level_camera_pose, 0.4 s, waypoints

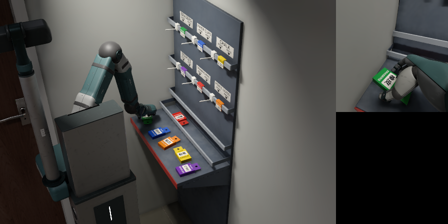R -155 1268 1812, -21 84 49, 92 0 39, 46, tips 15 5 124, 15 89 126, 6 43 74. Base. Camera 1287, -2 57 82, 100 3 0
R461817703479584549592500539046t500500500i500500500m500500500 B500500500

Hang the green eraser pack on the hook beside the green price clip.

R461818703479584549592500539040t500505500i500496500
